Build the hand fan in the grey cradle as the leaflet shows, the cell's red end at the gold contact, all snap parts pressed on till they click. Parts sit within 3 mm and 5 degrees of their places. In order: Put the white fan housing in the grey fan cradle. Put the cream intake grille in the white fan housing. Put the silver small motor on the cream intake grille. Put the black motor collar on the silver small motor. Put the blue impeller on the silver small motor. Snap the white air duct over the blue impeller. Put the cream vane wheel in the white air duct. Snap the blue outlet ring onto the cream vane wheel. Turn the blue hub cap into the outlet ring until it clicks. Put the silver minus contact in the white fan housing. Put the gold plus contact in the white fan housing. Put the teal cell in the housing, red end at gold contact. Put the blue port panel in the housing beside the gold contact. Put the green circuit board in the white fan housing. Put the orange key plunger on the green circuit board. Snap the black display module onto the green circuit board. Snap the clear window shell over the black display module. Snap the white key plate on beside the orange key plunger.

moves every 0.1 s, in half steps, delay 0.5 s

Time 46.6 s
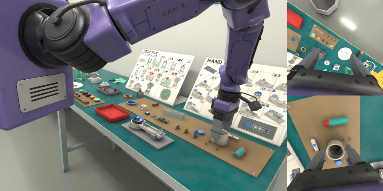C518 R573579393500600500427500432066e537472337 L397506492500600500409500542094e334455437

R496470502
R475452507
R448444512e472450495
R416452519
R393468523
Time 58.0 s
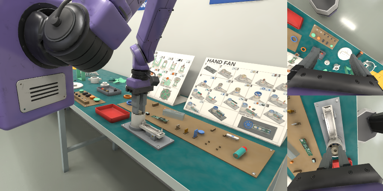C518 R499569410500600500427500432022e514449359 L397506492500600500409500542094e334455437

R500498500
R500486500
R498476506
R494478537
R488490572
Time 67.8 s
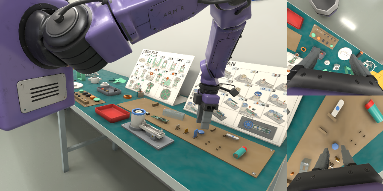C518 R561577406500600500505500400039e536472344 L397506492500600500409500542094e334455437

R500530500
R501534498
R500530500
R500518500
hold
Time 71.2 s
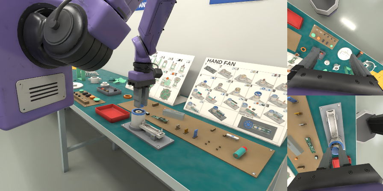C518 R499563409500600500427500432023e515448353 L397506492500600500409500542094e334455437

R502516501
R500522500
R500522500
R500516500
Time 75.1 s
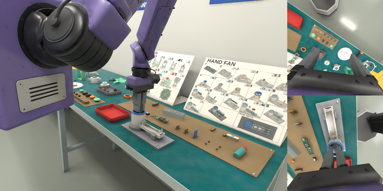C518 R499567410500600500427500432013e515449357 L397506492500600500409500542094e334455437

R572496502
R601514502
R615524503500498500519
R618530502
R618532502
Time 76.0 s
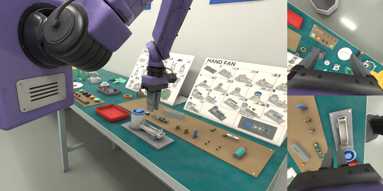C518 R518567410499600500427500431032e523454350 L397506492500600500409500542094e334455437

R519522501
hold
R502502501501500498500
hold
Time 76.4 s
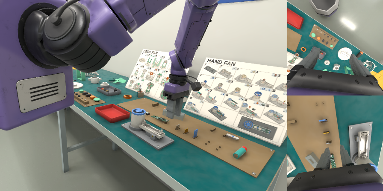C518 R537573411500600500428500430032e529462350 L397506492500600500409500542094e334455437

hold
R500514500500506500500e496500512
R501526498500512500500e499506519
R500532497500512500500e502512518
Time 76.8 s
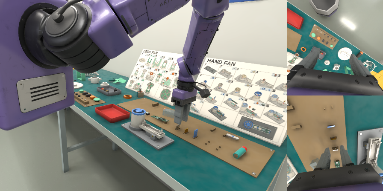C518 R541577411500600500429499430032e531464351 L397506492500600500409500542094e334455437

R501528498
R498518499
hold
hold
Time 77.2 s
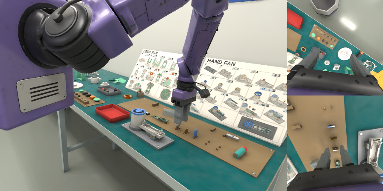C518 R541578411500600500427500431032e531464353 L397506492500600500409500542094e334455437

hold
hold
R500500500500500500476
hold
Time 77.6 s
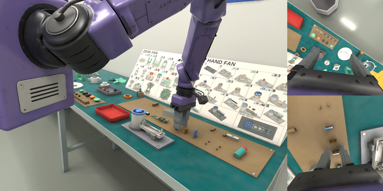C518 R541583411500600500425500434032e531466354 L397506492500600500409500542094e334456437

hold
hold
R500496500
R501484498
R498464499
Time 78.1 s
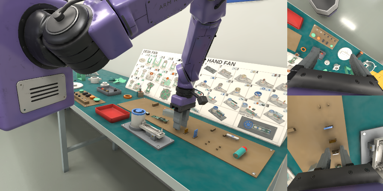C518 R541583411500600500425500434017e531466354 L397506492500600500409500542094e334456437

R490432498
R476408493
R445404484500498500500
R418414474
R400426469497496500500
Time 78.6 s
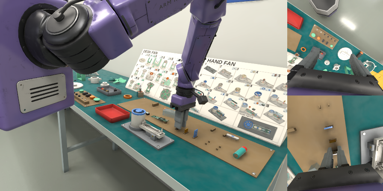C518 R541581411500600500425500434017e531465353 L397506492500600500409500542094e334456437

R395434468
R409452473
R428468477499498502500
R441480480e533534453
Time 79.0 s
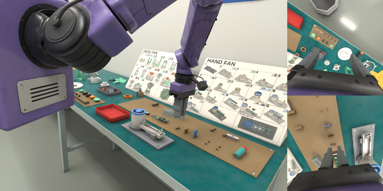C518 R535566409500600501425501434017e525455344 L397506492500600500409500542094e334456437

R448484483499498502500e575580438
R462508488e584596457
R476542493e557570496
R485568497500500500500
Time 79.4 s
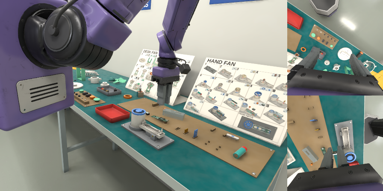C518 R518555404501600500426501433017e518448337 L397506492500600500409500542094e334456437

R490578500
R494570501
R498560499
R501538498
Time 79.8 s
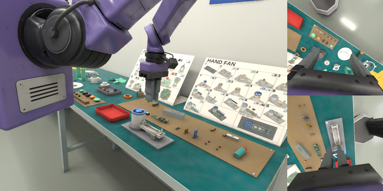C518 R509554401500600500427500432017e530461330 L398506492500600500409500542094e334455437

R501518498
hold
hold
hold
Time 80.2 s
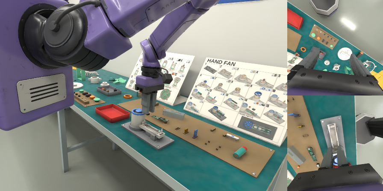C518 R508567401500600499427500432017e533466337 L397506492500600500409500542094e334456437

R500508500
R500518500
R500526500
R500530500
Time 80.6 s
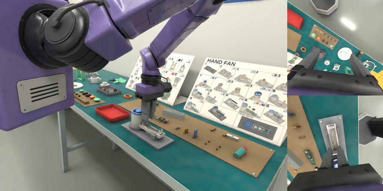C518 R508571401500600500427500432017e534466338 L397506492500600500409500542094e334456437

R500524500
R500518500
hold
R500504500
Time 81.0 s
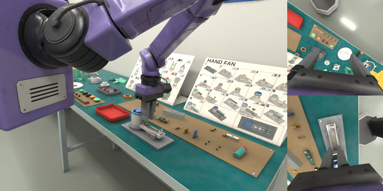C518 R508573401500600500427500432017e534467340 L397506492500600500409500542094e334456437

hold
hold
R500500500500500500510
R500500500500500500508
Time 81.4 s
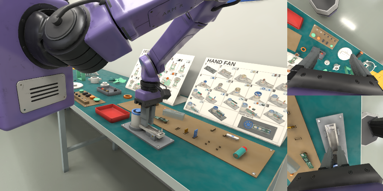C518 R508577401500600500427500432017e535469342 L397506492500600500409500542094e334456437

hold
hold
R500490500
R500474500
R502446501
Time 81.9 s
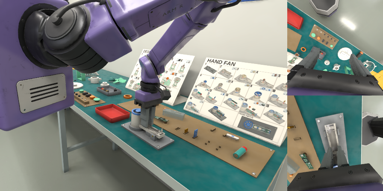C518 R508577401500600500427500432025e535469342 L397506492500600500409500542094e334456437

R507414500
R531416505
R570454512
R602502518
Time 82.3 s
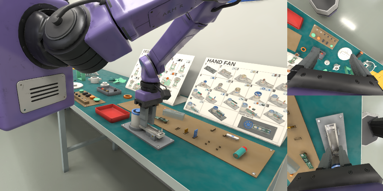C518 R508574401500600500427500432025e534468341 L397506492500600500409500542094e334456437

R620536521
R623552520500500500507
R619556518
R600552514
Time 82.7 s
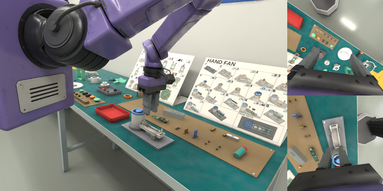C518 R513563402500600500427500432025e533465332 L397506492500600500409500542094e334456437

R572546509500500497500
R541534507
R519518504
hold
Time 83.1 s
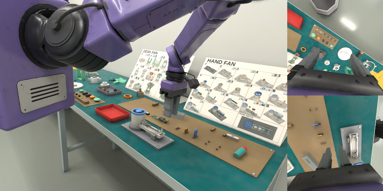C518 R537571406499600500427499432032e536471334 L397506492500600500409500542094e334456437

hold
hold
hold
R500514503
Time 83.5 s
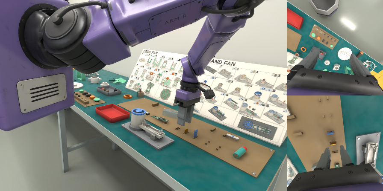C518 R544577407500600499427499432032e538475337 L398506492500600500409500542094e334456437

R502528504
R503534502e503508520
R502528501
R500516500
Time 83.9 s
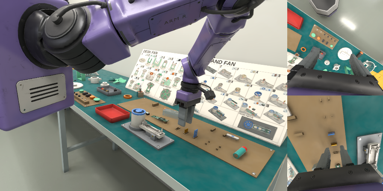C518 R544577407500600500427500432032e538475337 L397506492500600500409500542094e334456437

hold
hold
R500500500
hold
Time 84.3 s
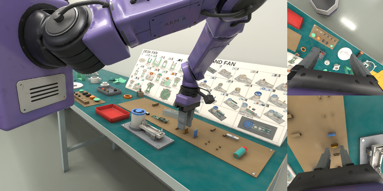C518 R544582407500600500427500432032e539477340 L397506492500600500409500542094e334455437

R500500500500500500476
R500500500
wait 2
R500498500
R500486500
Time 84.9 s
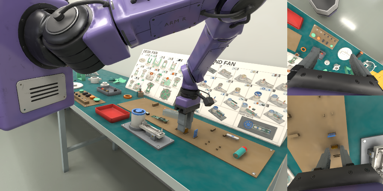C518 R544583407500600500427500432032e539477341 L397506492500600500409500542094e334455437

R500470500
R498440499
R490416493
R468406483
R446416469
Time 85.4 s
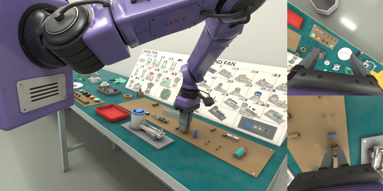C518 R544582407500600500427500432017e539477340 L397506492500600500409500542094e334455437

R439440465
R447462468e479472463
R454474472e453426504
R454478475499498502500e408372548
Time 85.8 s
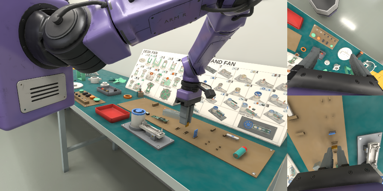C518 R542569406500600501427501432017e536472334 L397506492500600500409500542094e334455437

R452478474499500502500e363344584
R449476472e327356603
R449476469e305388610
R452484471e320428596
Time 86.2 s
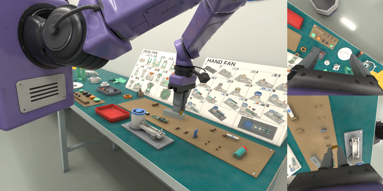C518 R533560401500600500427500432017e532464327 L397506492500600500409500542094e334455437

R460508474
R466538479e473498535
R477562484500500500500e532516527
R490570493e554526531
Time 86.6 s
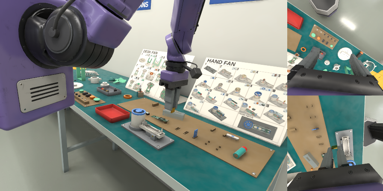C518 R525557396500600499427499431017e504439344 L397506492500600500409500542094e334455437

R497562498e553528530
R499546502e542524524
R497526500
hold
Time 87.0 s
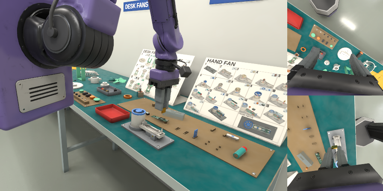C518 R517560392500600500427500432017e493436353 L397506492500600500409500542094e334455437

hold
R501500498
hold
hold
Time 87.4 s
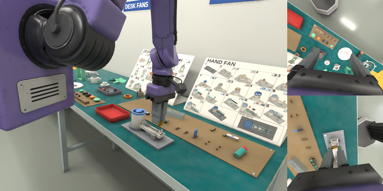C518 R517570391500600499427500432017e500440358 L397506492500600500409500542094e334455437

R500508500
R501516498
R501526498e521516515
R501530498
R500526500
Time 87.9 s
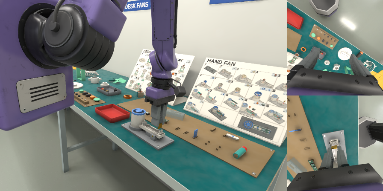C518 R517571391500600500427500432017e501440358 L397506492500600500409500542094e334455437

R500518500
R500514500
R500514500500500503500
hold
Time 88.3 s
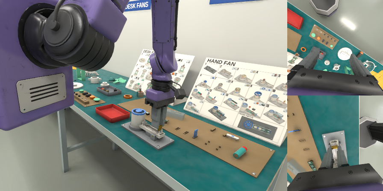C518 R517574391500600500427500432017e504443361 L397506492500600500409500542094e334455437

hold
hold
R500508500e517506493
R500502500e517504483
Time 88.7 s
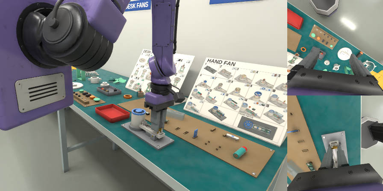C518 R517575391502600500427501432017e503443362 L397506492500600500409500542094e334455437

R498498499e515502479
R498494499e510500482
R498498499e506500492
R498502499
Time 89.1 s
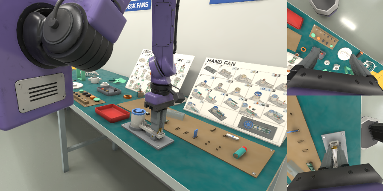C518 R517575391501600500427501432017e504443362 L397506492500600500409500542094e334455437

R499504502
R502502501
R503502502
R505502503
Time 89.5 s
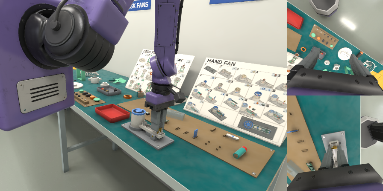C518 R517575391500600500427500432017e506443358 L398506492500600500409500542094e334455437

R502504501
R500508500
R498510499
R500512500
